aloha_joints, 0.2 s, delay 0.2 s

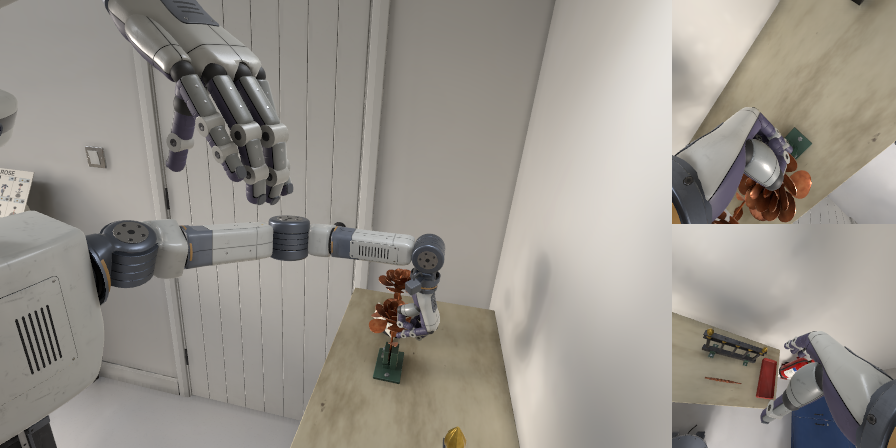R joints 149 -5 -97 48 -67 98 -128, 483 76 1526, 0 0 -100, 100 0 0, 96, tips 15 -12 123, 21 106 124, 4 106 125, -13 107 122, -28 104 102. L joints 67 69 -61 56 79 -92 -11, 473 619 1008, -61 -4 -79, -79 -6 61, 0, tips 21 -44 80, 17 -47 124, 6 -44 74, -10 -40 66, -22 -39 60. Torso joints 766. Base. Camera 736 -167 1620, -46 80 -38, 86 51 4
[1.171, 1.196, -1.059, 0.974, 1.373, -1.612, -0.191, 0.00, 0.021, -0.044, 0.080, 0.017, -0.047, 0.124, 0.006, -0.044, 0.074, -0.010, -0.040, 0.066, -0.022, -0.039, 0.060, 2.604, -0.081, -1.701, 0.832, -1.177, 1.714, -2.226, 1.00, 0.015, -0.012, 0.123, 0.021, 0.106, 0.124, 0.004, 0.106, 0.125, -0.013, 0.107, 0.122, -0.028, 0.104, 0.102, 0.766, 0.000, 0.000, 0.000]

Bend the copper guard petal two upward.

[1.201, 1.160, -1.046, 0.893, 1.343, -1.622, -0.079, 0.00, 0.021, -0.044, 0.081, 0.016, -0.049, 0.125, 0.006, -0.043, 0.075, -0.010, -0.040, 0.066, -0.022, -0.039, 0.060, 2.604, -0.080, -1.701, 0.833, -1.177, 1.714, -2.225, 1.00, 0.015, -0.012, 0.123, 0.021, 0.106, 0.124, 0.004, 0.106, 0.125, -0.013, 0.107, 0.122, -0.028, 0.104, 0.102, 0.766, 0.000, 0.000, 0.000]
